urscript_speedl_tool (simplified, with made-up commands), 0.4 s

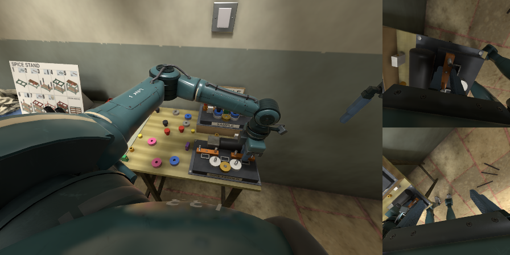R 458 216 226, 0 100 0, 81 0 -58, 110. L 209 424 287, 0 100 1, -16 1 -99, 19. Base. Camera 479, 0 69 72, 100 0 0

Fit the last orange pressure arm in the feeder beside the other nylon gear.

right: speedl(in_tool([0.000, 0.000, 0.000, 0.00, 0.00, 0.00]), a=5)
right: rq_move(0)
left: speedl(in_tool([0.001, 0.000, -0.030, 0.00, 0.00, 0.00]), a=5)
left: rq_move(176)
set_base([0.000, 0.000, 0.000])
